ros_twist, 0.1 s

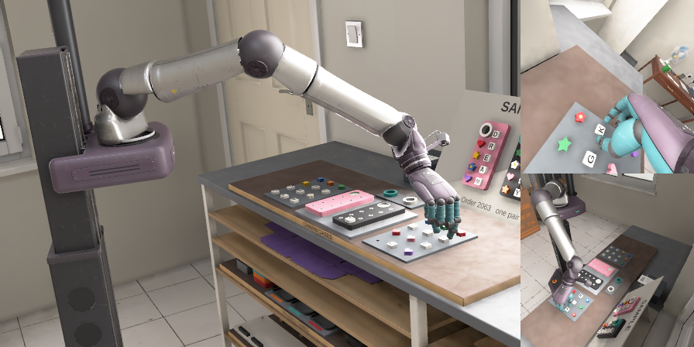R 699 -269 50, 0 0 -100, 34 -94 0, 13, tips 16 27 124, 15 67 125, 7 44 74, -10 40 66, -22 39 60. Base. Camera 145 -1604 639, 12 95 -29, 98 -16 -10

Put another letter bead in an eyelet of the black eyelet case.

twist: {linear: {x: 0.000, y: -0.001, z: -0.024}, angular: {x: 0.00, y: 0.00, z: 0.00}}
gripper: {position: 0.013}
thumb: {thumb_x: 0.000, thumb_y: 0.000, thumb_z: 0.000}
index: {index_x: 0.000, index_y: 0.000, index_z: 0.000}
middle: {middle_x: 0.000, middle_y: 0.000, middle_z: 0.000}
ring: {ring_x: 0.000, ring_y: 0.000, ring_z: 0.000}
little: {little_x: 0.000, little_y: 0.000, little_z: 0.000}
cmd_vel: {linear: {x: 0.000, y: 0.000}, angular: {z: 0.00}}
